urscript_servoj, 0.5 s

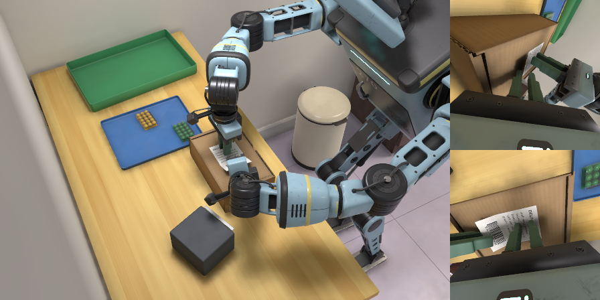R joints 121 10 -83 66 88 -96 57, 601 -42 89, 1 1 -100, -1 -100 -1, 16. L joints 111 19 -81 49 -39 83 -167, 603 35 99, -34 -81 -48, -1 -50 86, 13. Torso joints 362. Base. Camera 993 749 1086, -29 -59 -75, -89 45 -1
servoj([2.1107, 0.1740, -1.4449, 1.1500, 1.5327, -1.6782, 0.9890]) # right
rq_move(218) # right
servoj([1.9425, 0.3283, -1.4064, 0.8625, -0.6878, 1.4543, -2.9066]) # left
rq_move(224) # left
set_torso([0.362])
set_base([0.000, 0.000, 0.0000])

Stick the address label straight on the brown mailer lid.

servoj([2.1018, 0.1714, -1.4504, 1.1451, 1.5323, -1.6761, 0.9862]) # right
rq_move(217) # right
servoj([1.9430, 0.3205, -1.4058, 0.8439, -0.6878, 1.4628, -2.9133]) # left
set_base([0.000, 0.000, 0.0001])
